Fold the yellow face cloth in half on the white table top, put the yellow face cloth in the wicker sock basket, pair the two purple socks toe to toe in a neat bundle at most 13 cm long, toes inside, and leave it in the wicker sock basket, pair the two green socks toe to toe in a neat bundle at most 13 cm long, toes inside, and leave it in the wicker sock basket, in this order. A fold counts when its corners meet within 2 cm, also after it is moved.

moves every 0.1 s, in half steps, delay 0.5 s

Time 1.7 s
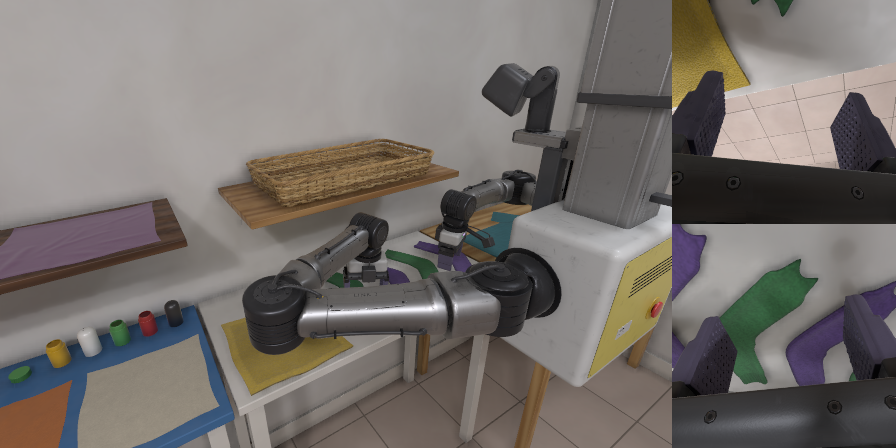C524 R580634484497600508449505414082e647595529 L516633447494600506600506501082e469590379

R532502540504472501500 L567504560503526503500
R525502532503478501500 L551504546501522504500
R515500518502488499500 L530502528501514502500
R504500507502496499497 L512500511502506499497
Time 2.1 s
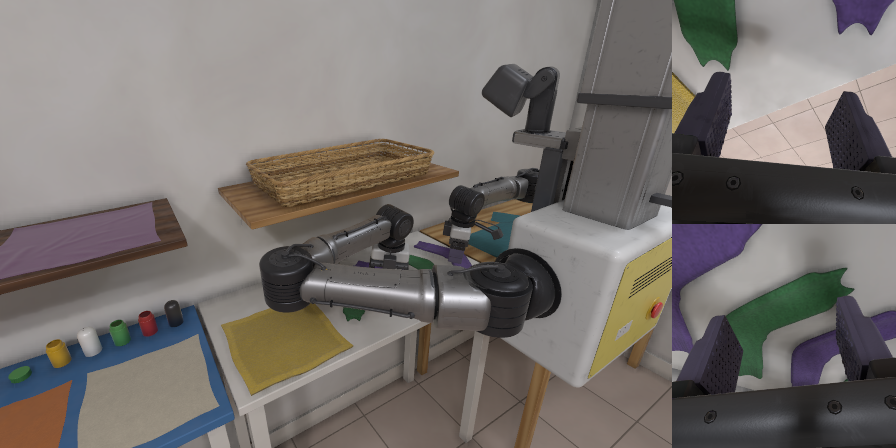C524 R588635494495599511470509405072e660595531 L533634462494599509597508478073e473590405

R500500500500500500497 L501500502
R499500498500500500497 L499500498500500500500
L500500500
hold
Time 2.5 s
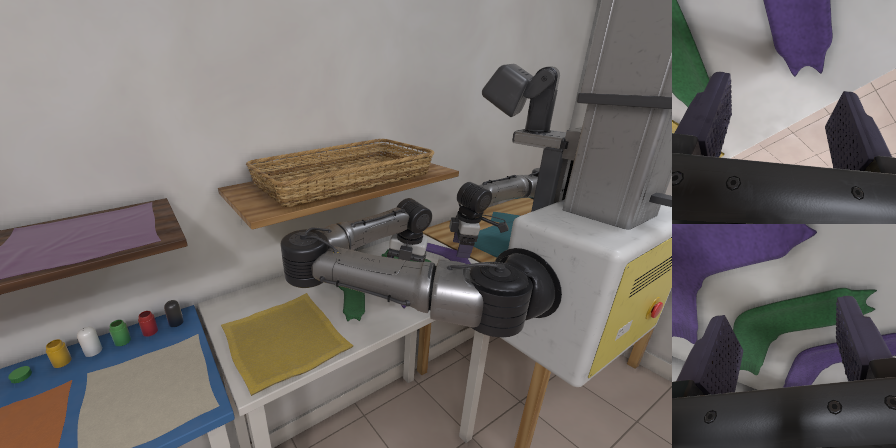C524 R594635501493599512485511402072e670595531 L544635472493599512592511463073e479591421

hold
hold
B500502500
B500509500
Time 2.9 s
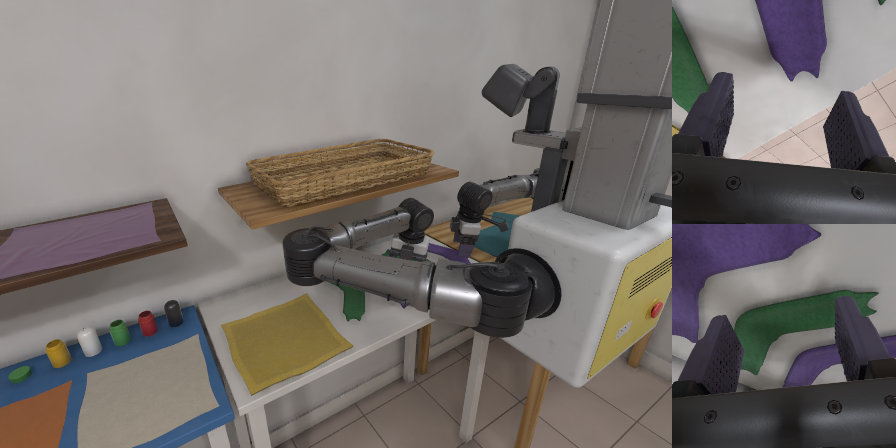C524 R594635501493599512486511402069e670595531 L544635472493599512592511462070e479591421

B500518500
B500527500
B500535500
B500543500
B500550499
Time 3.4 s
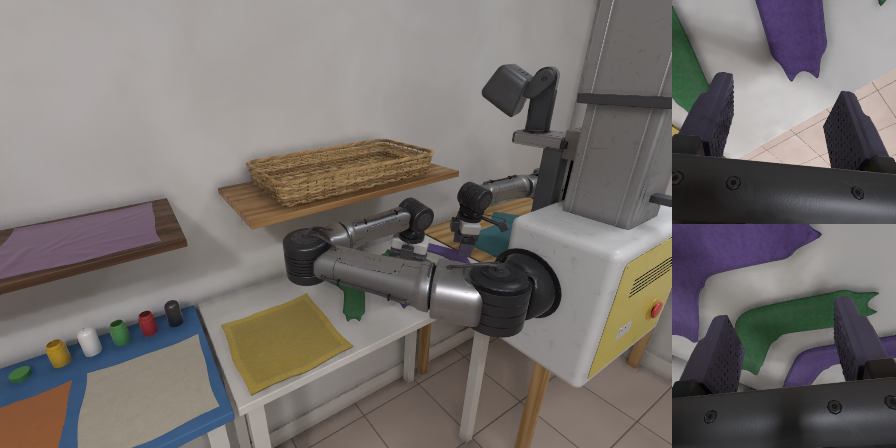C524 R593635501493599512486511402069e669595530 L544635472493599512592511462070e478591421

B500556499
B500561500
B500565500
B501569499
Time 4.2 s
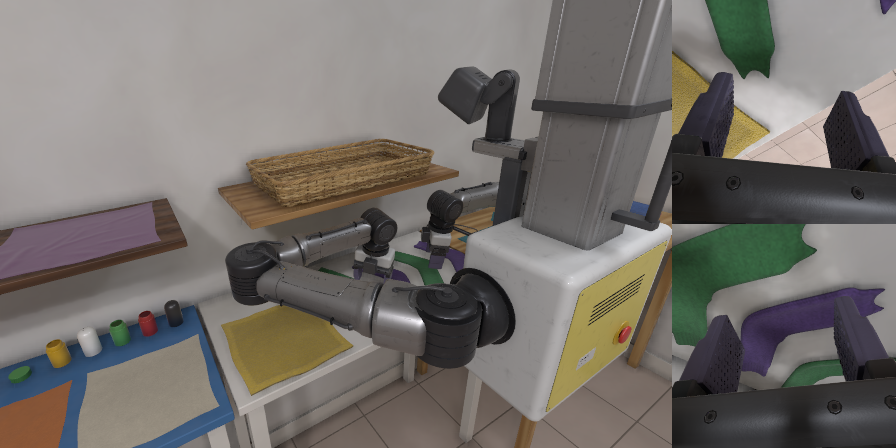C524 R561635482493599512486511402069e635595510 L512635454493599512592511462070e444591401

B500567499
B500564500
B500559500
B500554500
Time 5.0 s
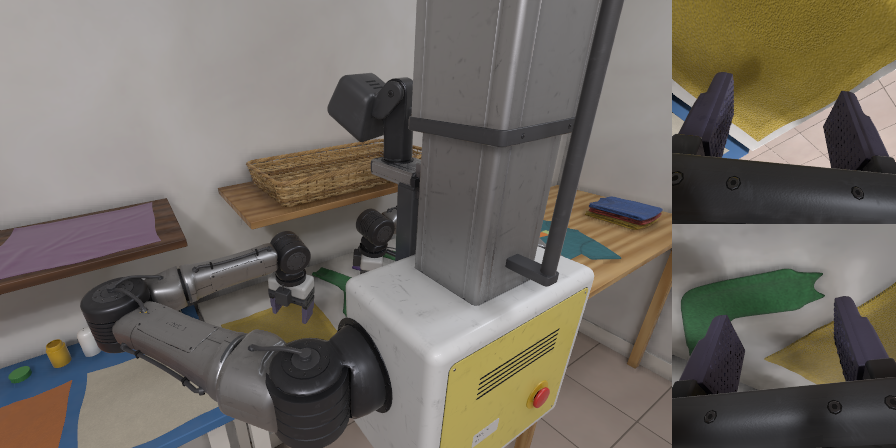C524 R510635453493599512485511402069e585595481 L461635425493599512592511462070e394591372

B500515500
hold
hold
hold
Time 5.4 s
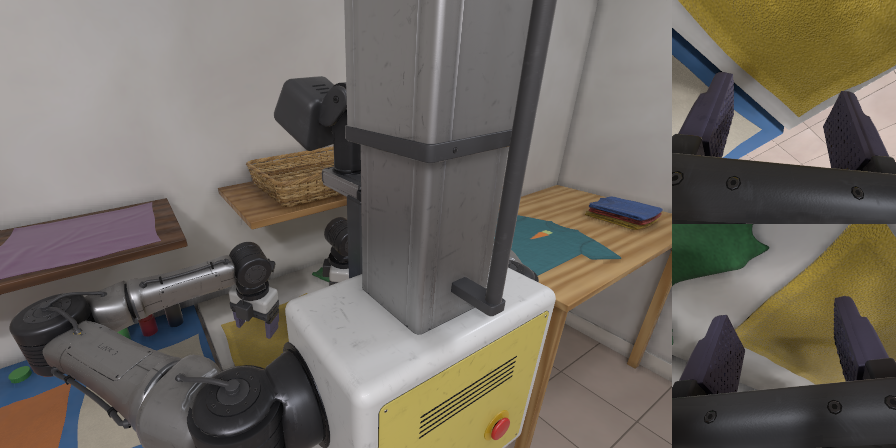C524 R494635444493599512485511402069e569595473 L444635415493599512592511462070e378591364

hold
hold
hold
hold
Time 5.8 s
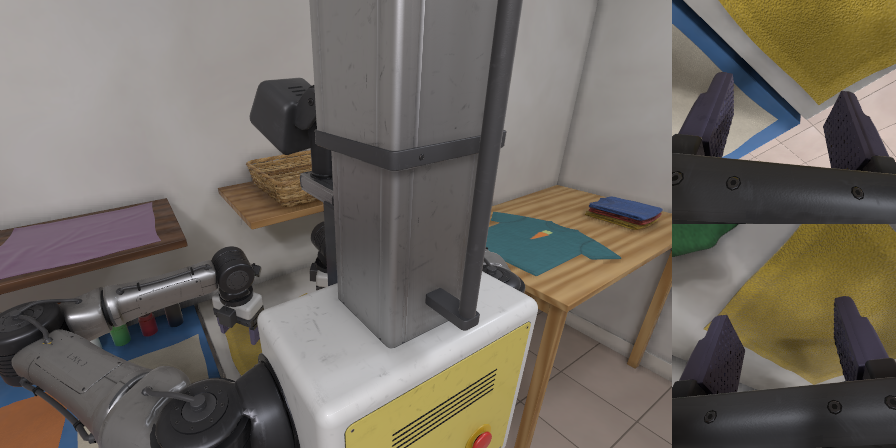C524 R489635441493599512485511402069e566595471 L440635413493599512592511462070e375591362

L500502500
R500510500e500510500 L500510500e500510500
R500528500e500528500 L500526500e500526500
R500540500e500542500 L500540500e500542500
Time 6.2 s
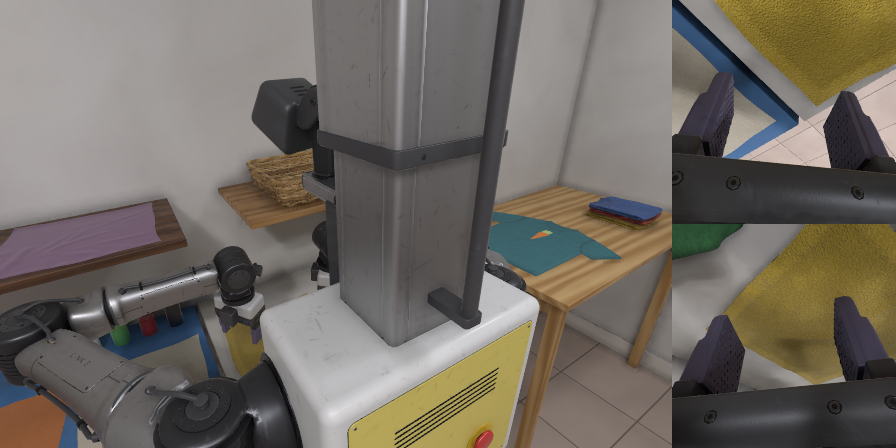C524 R490635441493599512485511402069e566595471 L440635413493599512592511462070e375591362

R500542500e500542500 L500542500e500542500
R500536500e500536500 L500536500e500538500
R500522500e500524500 L500522500e500524500
hold
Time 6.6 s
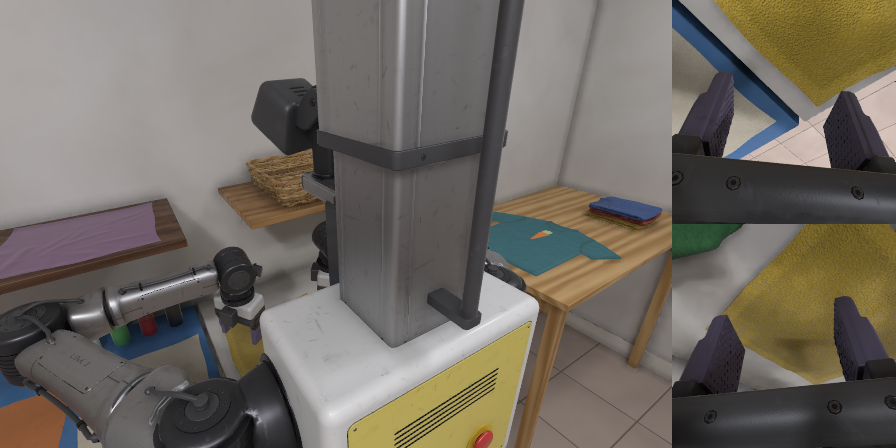C524 R490637441493599512485511402069e566598471 L440637413493599512592511462070e375594362

hold
hold
hold
R499502503500498500497 L499502503500502500497
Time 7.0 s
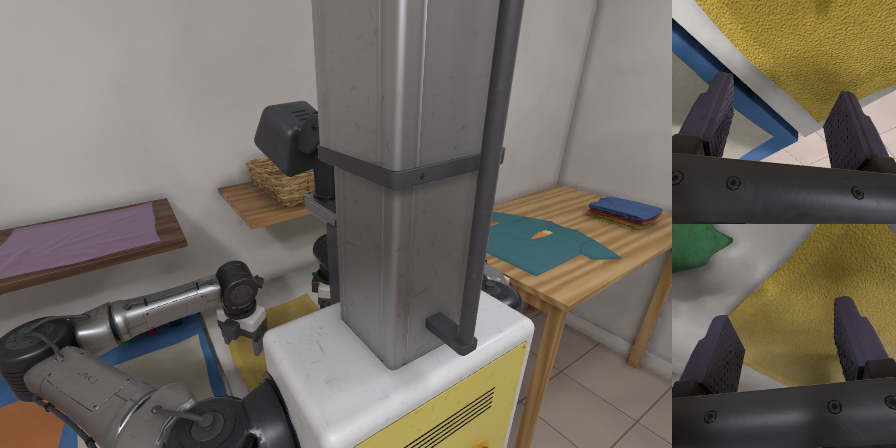C524 R490645441493599512485511402069e566605471 L440645413493599512592511462070e375601362

R489504518497492499500 L489504518497508499500
R478508535497482497500 L478506535495518497500
R467510553494474496500 L469510553493526498500
R462512561492468494500 L462512563493530498489
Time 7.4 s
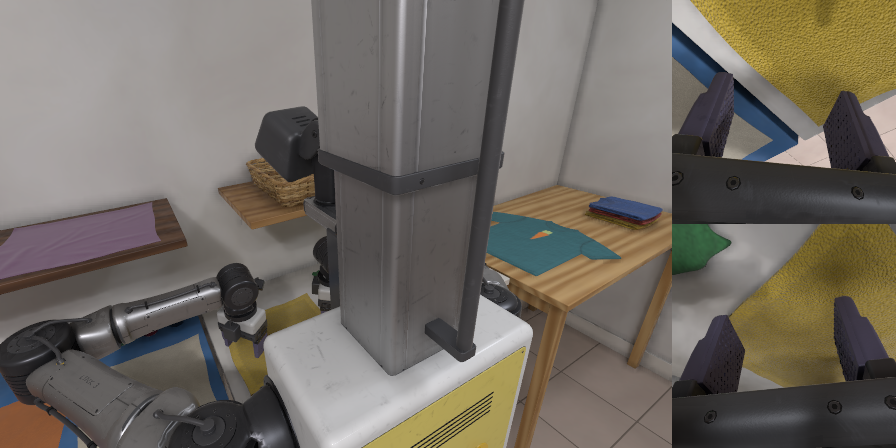C524 R490645441493599512485511402069e566605471 L440645413493599512592511462070e375601362

R459514567492466494492 L460514568492532496500
R458514569494466496487 L460512568492534496495
R460512568494466496500 L459512567491534497500
R460512568494466494496 L459512567491534497496
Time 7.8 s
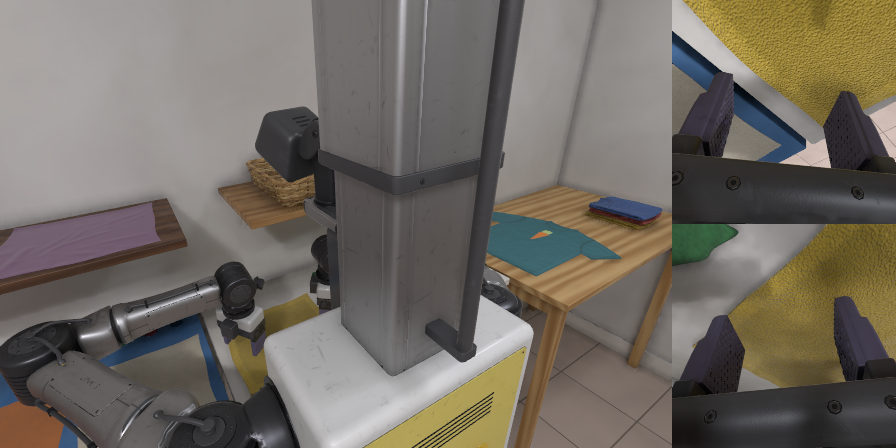C524 R486646446494599510494510401066e565606471 L437646418495599510588509453067e376602363

R460512568494466494500 L460514568493534498500
R461512566494468494497 L459512567493534498497e525498538
R466512556494472496500e454494496 L464510556493530498500
R473508545495478497500 L473508545495522497500
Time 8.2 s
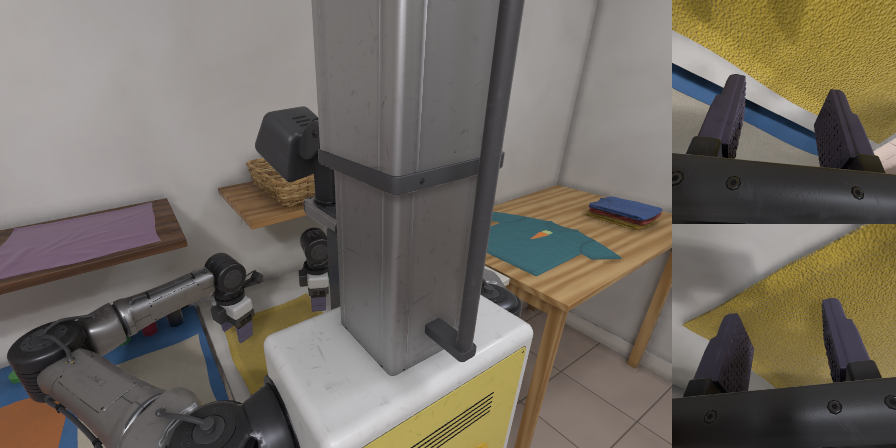C524 R478649460497600503519503402053e559608471 L429649432500600504574503433053e378604367

R484502527497486499500 L486504526497512499500
hold
hold
hold
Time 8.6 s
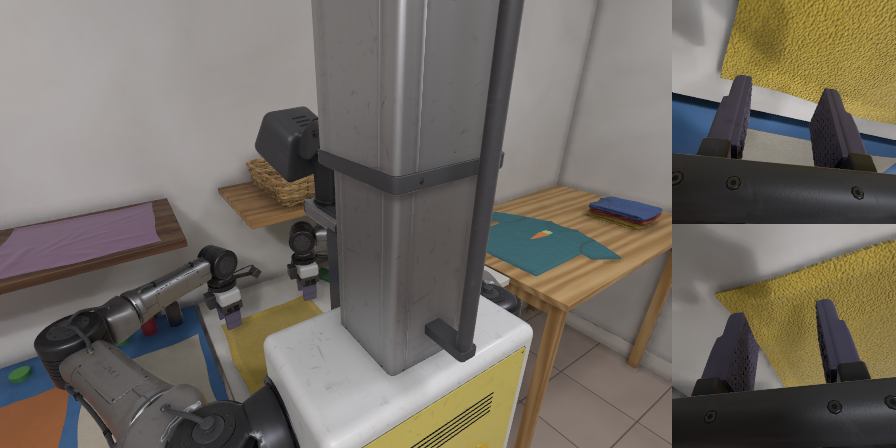C524 R470652475501600497542496409046e549608470 L420652446502600497556496417046e383605375

R501518502 L501518502
R499534504 L501534502
R501538502 L502538499
R500530500 L502532499
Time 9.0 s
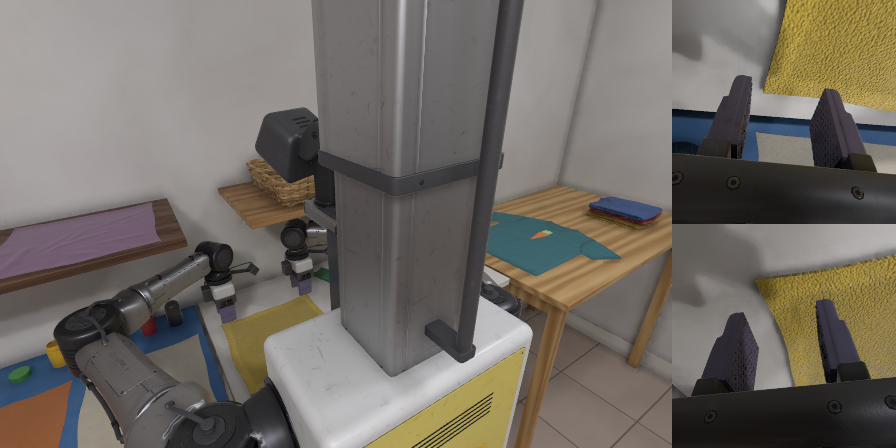C524 R467653479503600495550494413046e546607470 L417652451503600495549494413046e385605377

R499526503 L501526502
R501520502500500500460 L500520500500498500460
R503510497500500500460 L503510497500498500460
R506508492500500500460 L504506492500500500460
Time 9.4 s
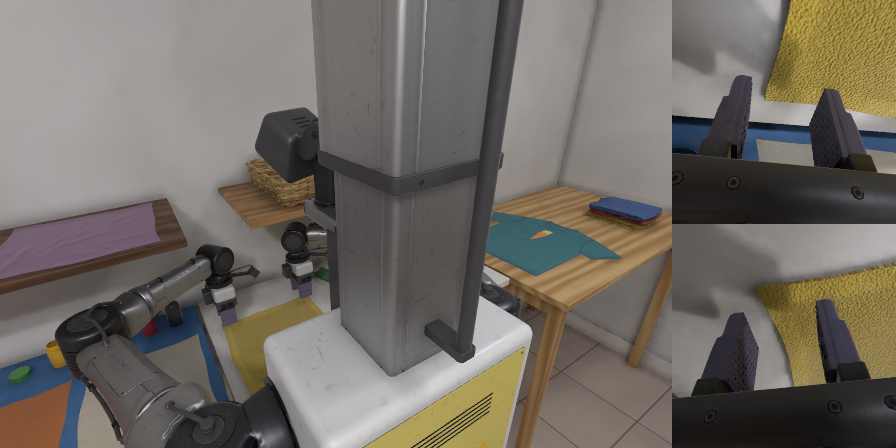C524 R467657480503600495549494413046e546610469 L417657451503600495549494413046e386608378

R507508489 L507506489500500500460
R508506487500500500460 L506506487
R507506489502500499490 L505506490
R506506492502500499490 L503506491
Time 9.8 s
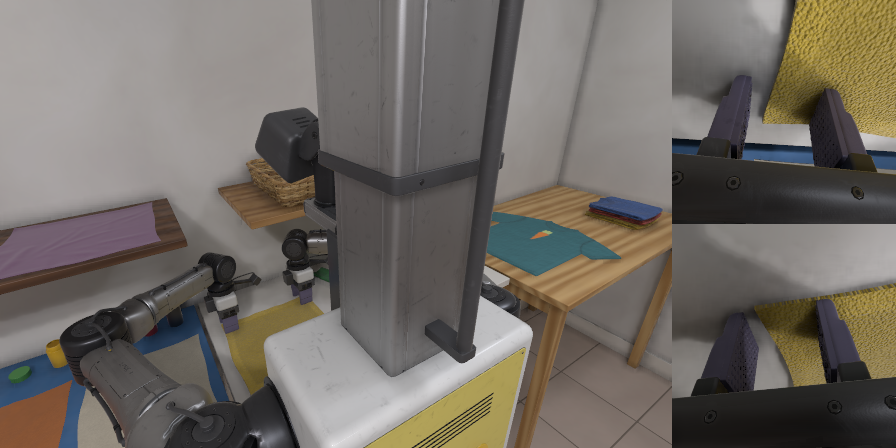C524 R467661480503600495550494413046e546612469 L417661451503600495550494414046e386610378

R506506492501500502491 L505506490
R507508489501500502495 L506506487
hold
R504506492499500498494 L504506492
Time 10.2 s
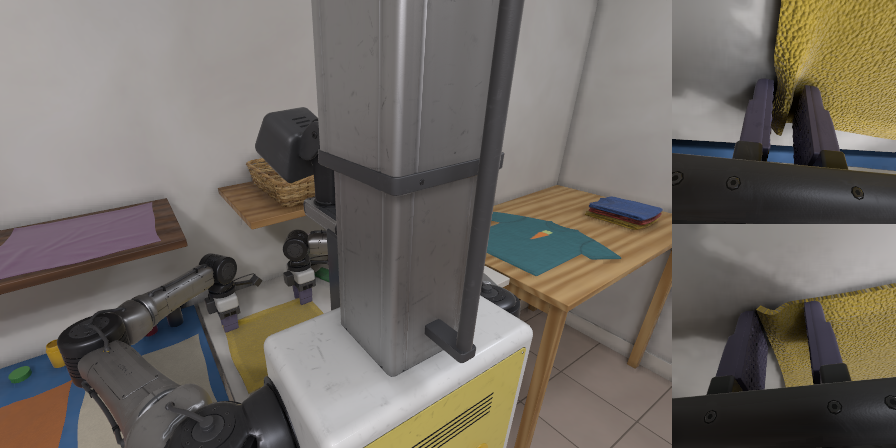C524 R468661478503600495550494413022e548612469 L419661449503600495550494413010e385610377

hold
hold
hold
R501508497500500500490
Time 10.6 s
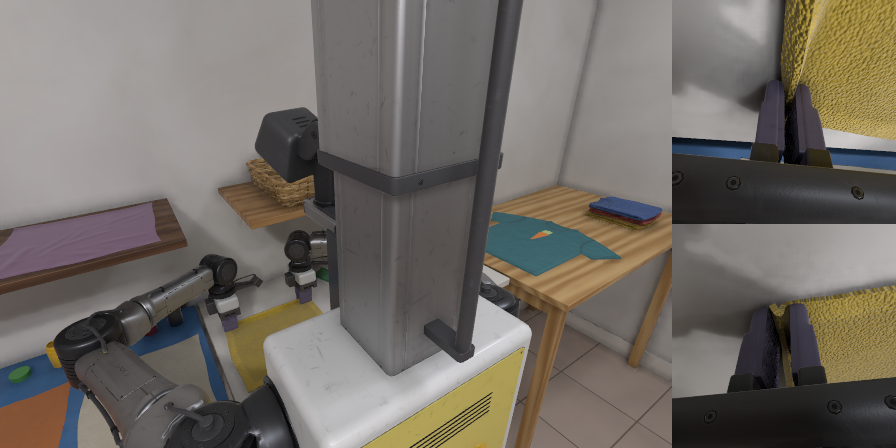C524 R469661476502600496550495413008e549612470 L419661448503600495550495414005e384610376

hold
hold
R509488484503500503500 L509488482505500503500
R517470469508500506500 L517470469510500505500
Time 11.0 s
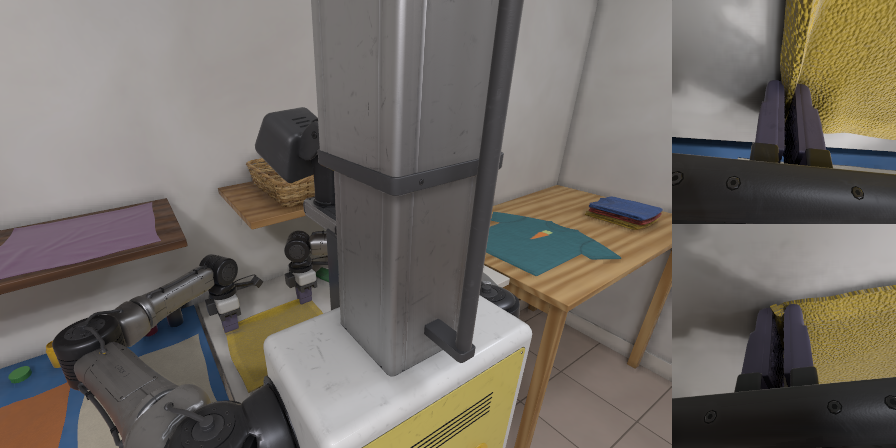C524 R469661476503600496550495413006e549612470 L419661448503600495550495414005e384610376

R524454458515500508500 L523454456513500508500e478468472
R526446453517500507500 L526446453515500512500e476464468
R530450445521500506500 L530450445516500516500e480464471
R537464435522500503500 L535464435515500518500
R542476425526500502500e517474501 L542476425513500521500
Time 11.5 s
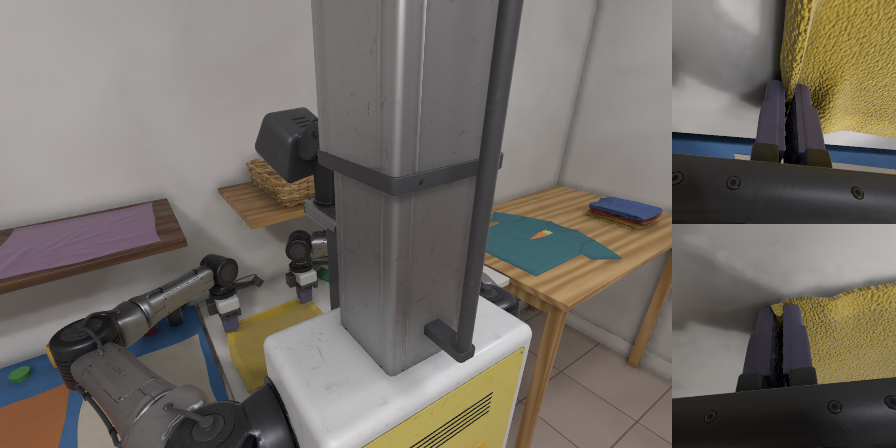C524 R470658473501600498550498413005e552611470 L421658445501600499550499413005e382609373

R543484422527500499500 L543484422512500523500
R542496425527500497500 L543496426512500523500
R540510430522500497500 L538508432510500522500
R535520435520500497500e475496500 L535520435506498519500
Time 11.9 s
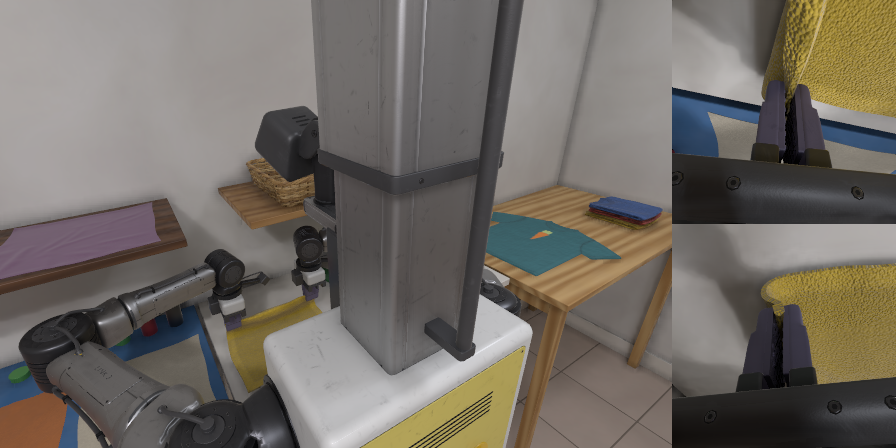C524 R477648462496599513549514414004e559605471 L428648433490599510549514414005e378602367

R533528442516502497500e465480497 L533530442503498516500e515506525
R528532451511502496500e463484498 L528534452502500512500e517500526
R523532461507500496500e470490499 L523532461501500508500e519490525
R517532469e475492496 L516532467e513498521
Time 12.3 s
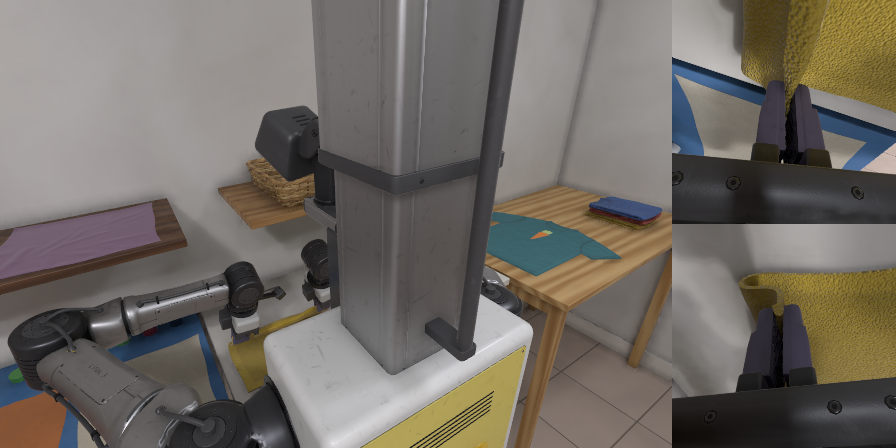C524 R486647446497595532550529418004e558602471 L436647417474595519546529416004e378599367

R513530477502500499515e480498496 L513528477501500502516
R508520485 L508518487
R506508492 L506508492
R503496497 L503498495
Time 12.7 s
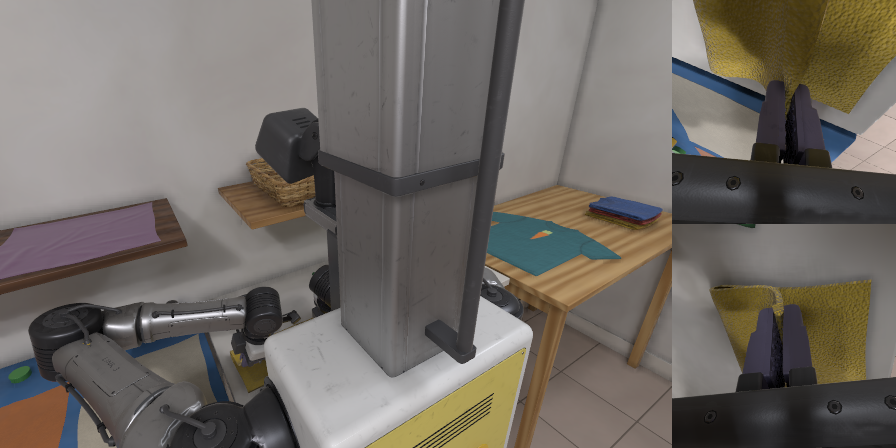C524 R492653435499592540550535421004e552600471 L443653406465592520543535417004e382599372

R501500497 L501502497
R503500495 L503500495
R503500491499500498506 L506500492498500501505
R509498482492502494500 L511500482492500496500
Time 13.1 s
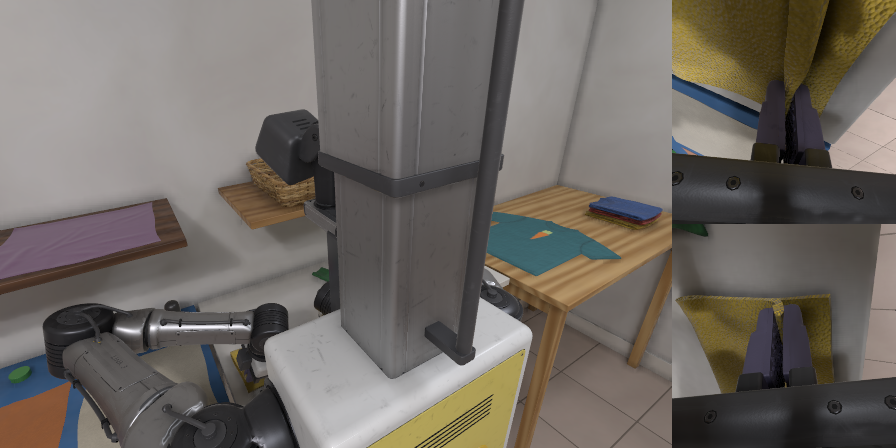C524 R494658431500591541550535421013e549600470 L445657402465591521543535417004e383601374

R514496474483502493511 L514496474484498491511
R514492474478502492500 L514490474482498485500
R512486479477502493516e507500502 L512484479483498480516e487490481
R505476490472500499500 L505476490486500477500
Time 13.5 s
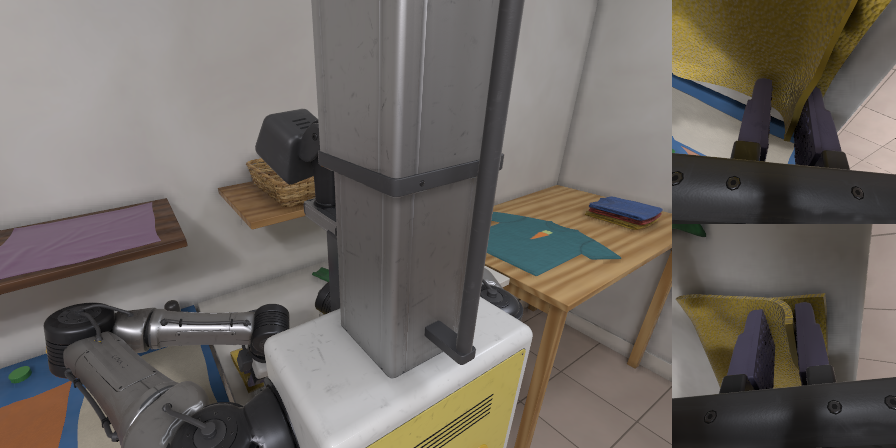C524 R494658430500591541550535421025e549600470 L445657401464591520543535417025e383601375

R497472503471498508509 L497472503491500473509
R493480517475500513500 L491482516499500471500
R491492522480500515500 L488492521504500473500
R492500515489500512500 L491498516505500484500
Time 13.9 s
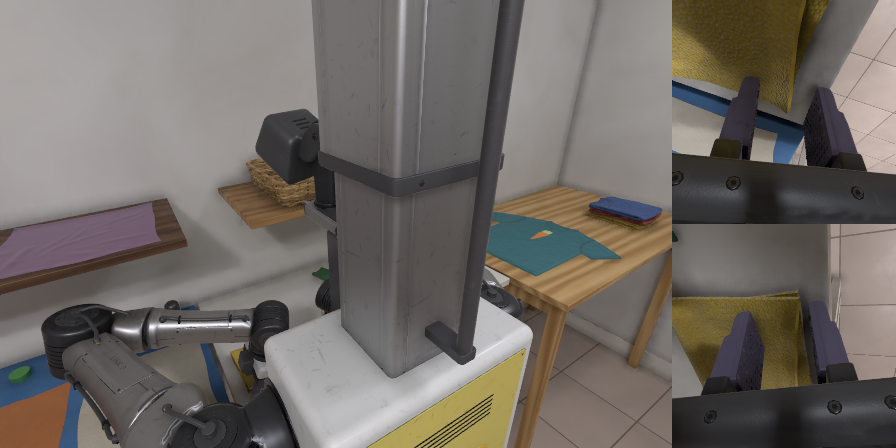C524 R497656425506596528550521416045e551600470 L448656396474596509547521414045e382601373

hold
hold
R500500500
hold
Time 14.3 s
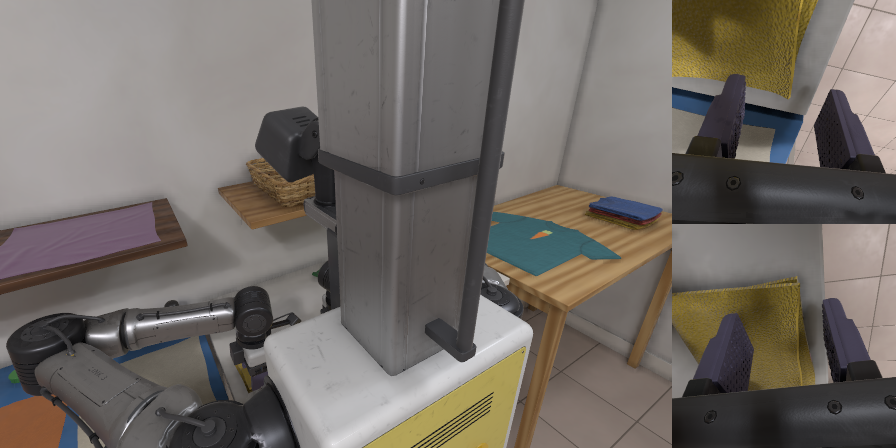C524 R496651427498600509550509414054e563601471 L447651399493600507550509414054e375601362

hold
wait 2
L502502499
hold
L500500500
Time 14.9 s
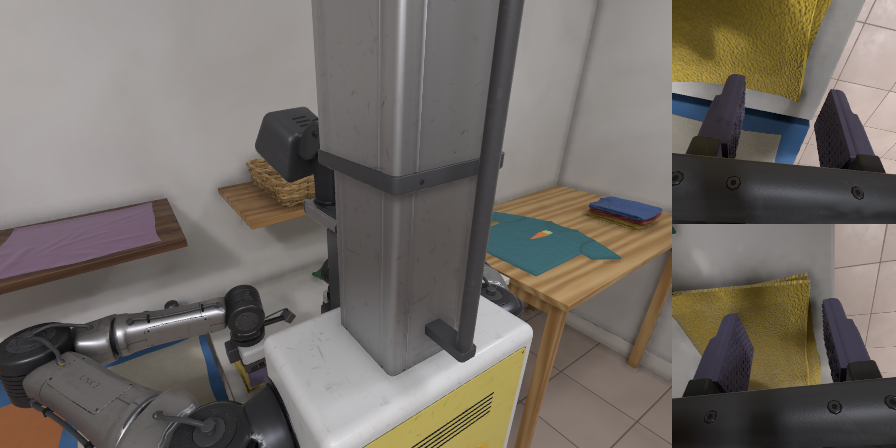C524 R496651428496600508549509414054e565601471 L446651399496600508550509414054e375602361

hold
R498510501498500501500 L496508501500502500500
R498526501 L492526503
R499538503500502500500 L491538503500502500500
R501536502 L492536503
R500530500 L494530502
R500524500 L497524503
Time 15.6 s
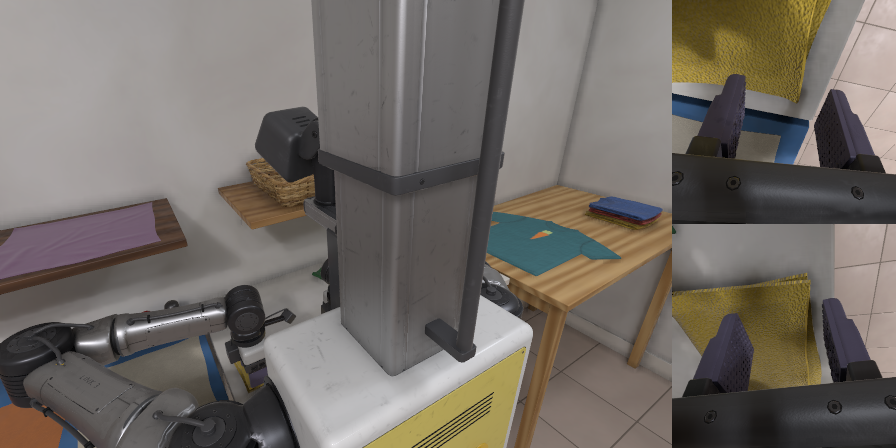C524 R495652428495600508549509414054e565602471 L446652399496600508549509414054e375602361

R499516503500500500460 L499516503500500500460
R496508506500500500460 L497508505500500500460
R495506510499500498460 L494506508500500500460
R494506513500500500460 L494506513
